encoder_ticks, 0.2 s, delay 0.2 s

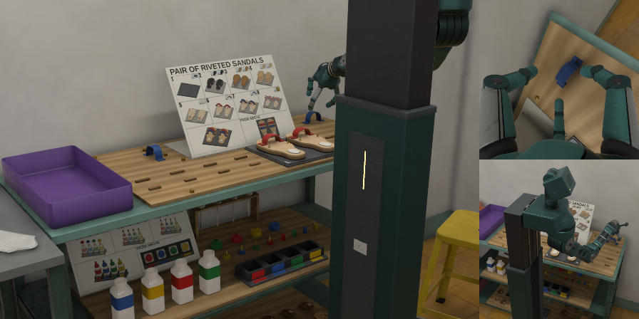R joints -71 40 69 24 -43 156, 256 655 93, 2 50 -86, -4 -86 -50, 77, tips 0 -48 153, 41 24 153, -39 23 152. Torso joints 585. Base. Camera -1282 -1023 636, 55 77 -32, 81 -58 -1
1245,2508,2837,2317,1560,3827,77,0,-48,153,41,24,153,-39,23,152,585,0,0,2048

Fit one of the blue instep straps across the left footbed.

1236,2545,2678,2374,1674,3752,77,0,-48,152,41,23,153,-40,23,152,585,0,0,2048
